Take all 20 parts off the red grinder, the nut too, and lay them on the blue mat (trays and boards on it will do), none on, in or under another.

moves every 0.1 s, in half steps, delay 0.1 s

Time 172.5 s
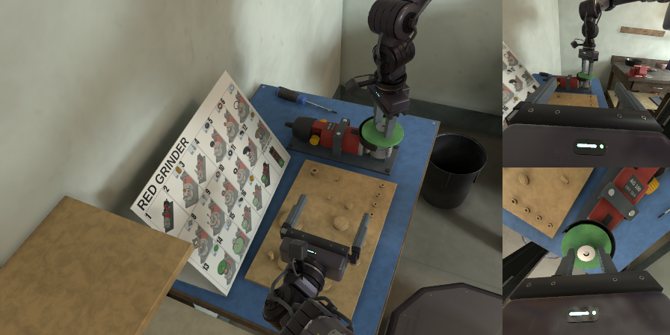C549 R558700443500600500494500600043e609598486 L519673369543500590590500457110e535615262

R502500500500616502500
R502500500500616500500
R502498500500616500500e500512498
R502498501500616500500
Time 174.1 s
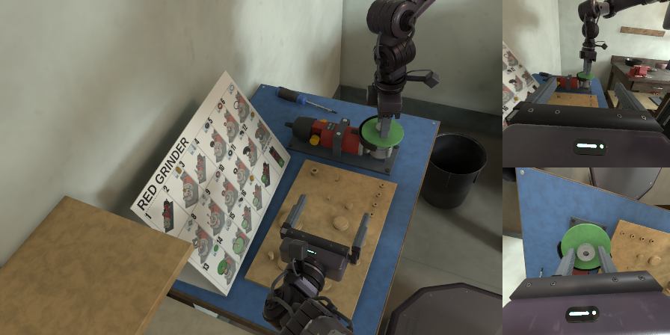C549 R558700443500600500478500402043e613607486 L519673369543500590590500457110e535615262

hold
hold
hold
R504498499500500500460
R504498499500500500460
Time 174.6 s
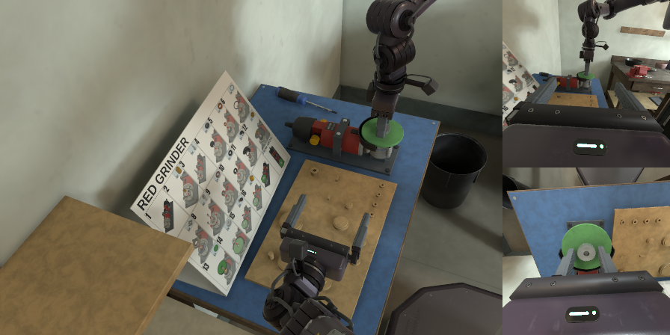C549 R558700443500600500460500408043e613608486 L519673369543500590590500457110e535615262

R502500500500500500460
hold
R502500501500500500467
hold
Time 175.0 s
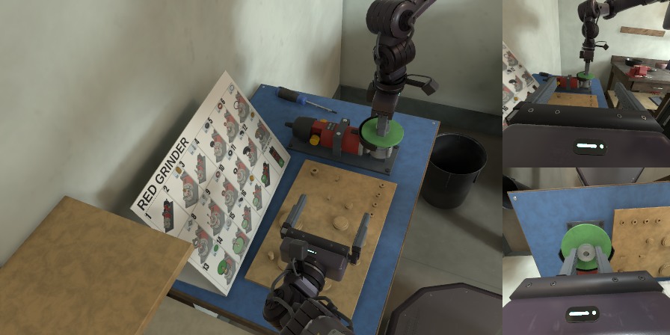C549 R558700443500600500460500408032e613608486 L519673369543500590590500457110e535615262

R502500500500474500500e494488501
R502500500500426500500
R502500500500394500500
R502500500498386500500
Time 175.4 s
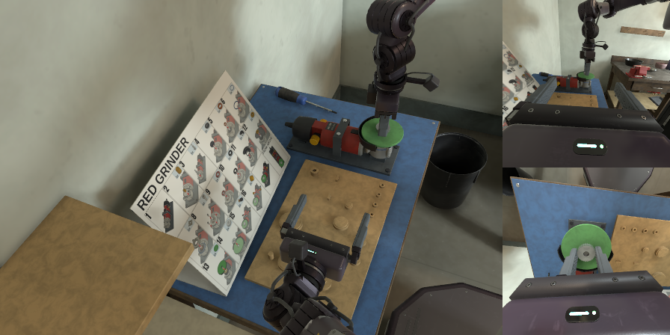C549 R558700443500600500495500400032e612606486 L519673369543500590590500457110e535615262

R502500500498384500500
R502500500500384502500e492482500
R504500499500384502500
R502500500500384500500
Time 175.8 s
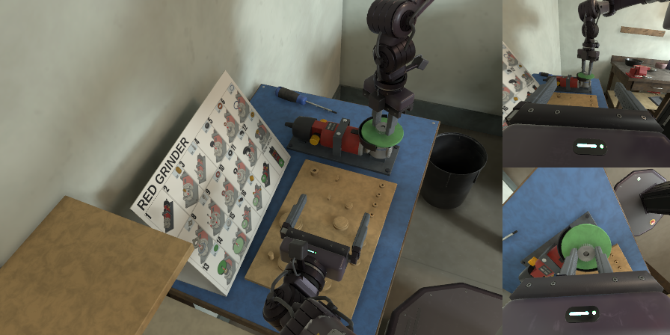C549 R558699443500600500574500433032e611603486 L519673369543500590590500457110e535615262

R502500500500384500500
R502500500500384500500e492484500
R504500499500384500500
R504500499500384500500
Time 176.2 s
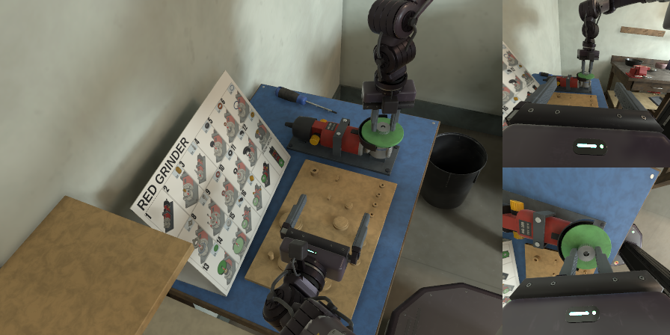C549 R558699443500600500599500514032e610600486 L519673369543500590590500457110e535615262

R504500499500384500500
R504500499500384500500e489482497
R502500501500384500500
R502500501500384500500
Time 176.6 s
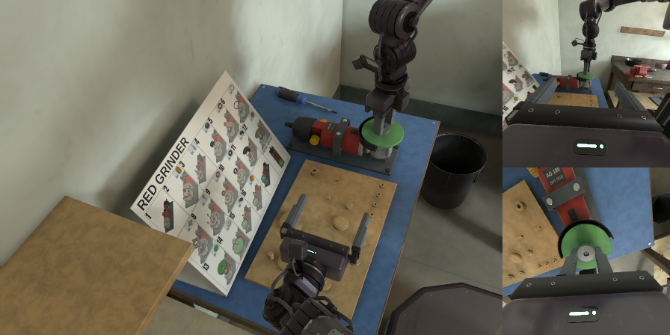C549 R558699443500600500552500586032e609596485 L519673369543500590590500457110e535615262

R502500501500382500500
R502500501500384500500e486482495
R502500501500384500500
R502500501500384500500
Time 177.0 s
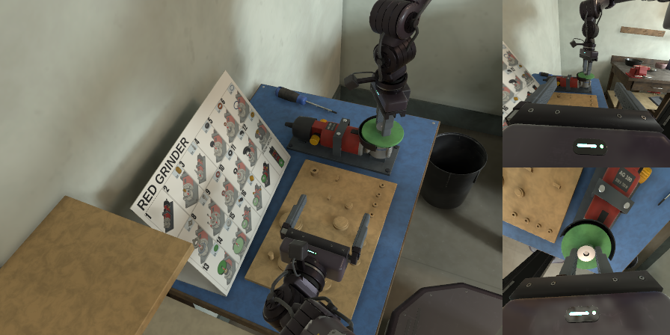C549 R558699443500600500466500594032e607593485 L519673369543500590590500457110e535615262

R502500501500384500500e486482493
R502500501500384500500e493490498
R502500501500384500500
R502500501500384500500
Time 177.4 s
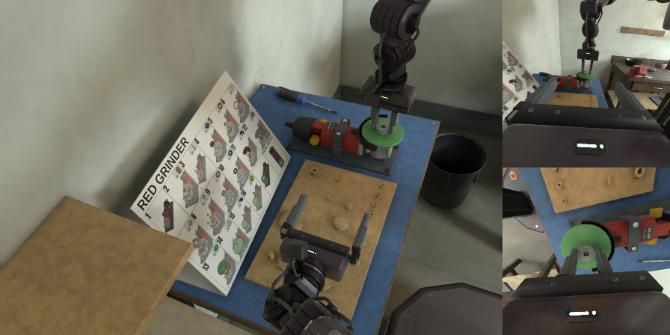C549 R558699443500600500406500534032e606590484 L519673369543500590590500457110e535615262

R502498500500410500500
R502494500500456500500
hold
hold
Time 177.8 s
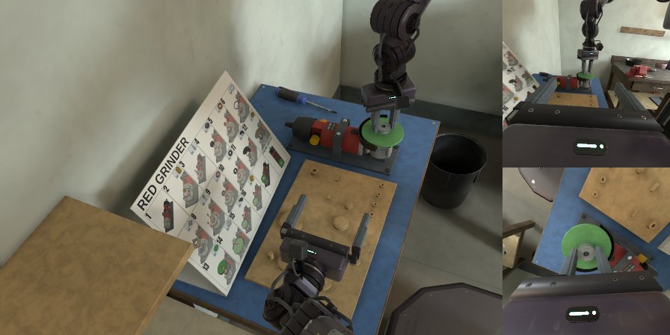C549 R558699443500600500402500482032e605588484 L519673369543500590590500457110e535615262

hold
R504476501
R509460504500504502500
R532468521500518500500
